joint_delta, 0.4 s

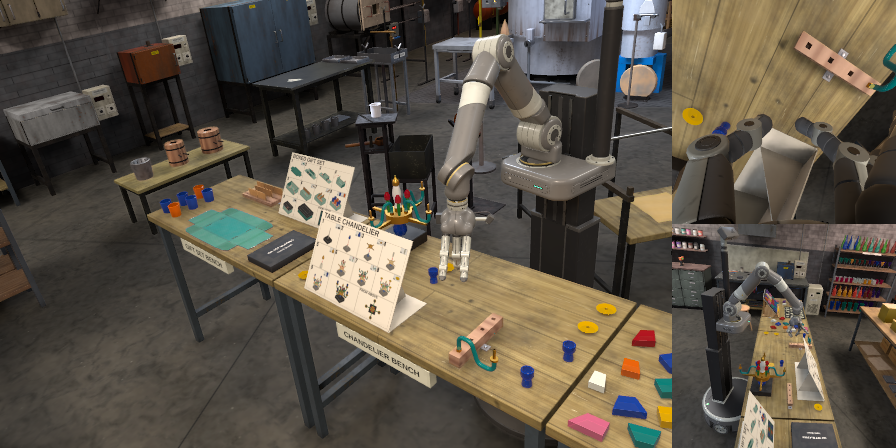R joints -1 31 17 108 -24 47 -26, 566 143 1070, 2 3 -100, 78 62 3, 28, tips 0 -27 176, 30 125 156, 0 24 178, -30 123 159. Torso joints 915. Base. Camera 1508 1206 1958, -40 -79 -46, -85 51 -14

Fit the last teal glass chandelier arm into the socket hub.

R399602458350492535639499t500501500i500500500m500500500r500502498 B500500500
